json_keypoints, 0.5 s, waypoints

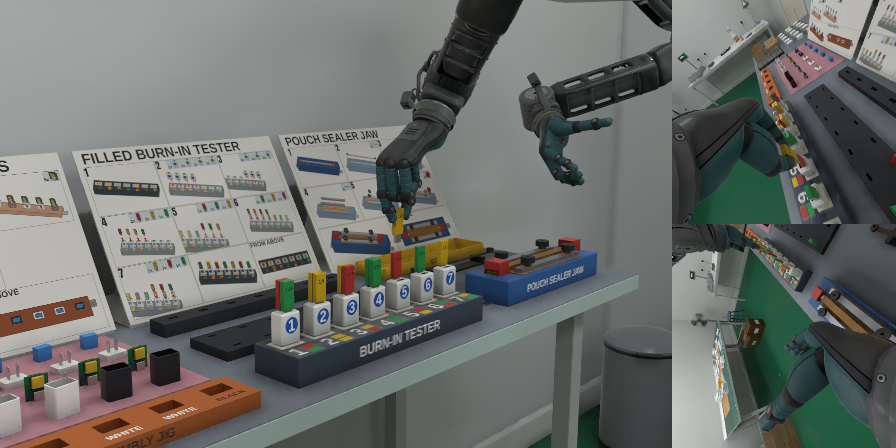R -13 -21 257, -84 54 2, 38 62 -68, 96, tips 15 -12 123, 21 106 124, 4 106 125, -13 107 122. L 222 356 183, 2 -3 -100, -35 -94 2, 4, tips 15 -33 124, 16 -61 125, 6 -44 63, -10 -42 56. Base. Camera -150 1523 391, 37 -91 -18, -93 -37 0
{"right": {"points": [87.8, -85.2, 254.5, -35.5, -56.7, 296.4, 9.0, 15.6, 217.3], "thumb": [14.9, -12.1, 123.1], "index": [21.1, 105.7, 124.2], "middle": [3.9, 106.4, 125.3], "ring": [-12.5, 106.7, 121.6]}, "left": {"points": [219.7, 358.5, 302.7, 217.6, 344.2, 183.0, 226.1, 366.8, 182.6], "thumb": [15.3, -33.2, 124.0], "index": [15.5, -60.7, 124.7], "middle": [6.4, -44.0, 62.7], "ring": [-9.9, -42.1, 55.9]}, "base": [0.0, 0.0, 0.000]}

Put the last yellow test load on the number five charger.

{"right": {"points": [88.0, -85.1, 254.4, -35.3, -56.6, 296.2, 9.1, 15.7, 217.2], "thumb": [14.9, -12.0, 123.1], "index": [21.1, 105.6, 124.2], "middle": [3.9, 106.3, 125.3], "ring": [-12.6, 106.7, 121.6]}, "left": {"points": [207.4, 373.7, 258.5, 203.6, 364.1, 138.6, 211.1, 382.6, 138.5], "thumb": [17.0, -48.3, 119.2], "index": [17.5, -46.8, 119.9], "middle": [6.3, -44.0, 63.5], "ring": [-9.8, -41.7, 56.4]}, "base": [-0.1, -0.1, 0.000]}
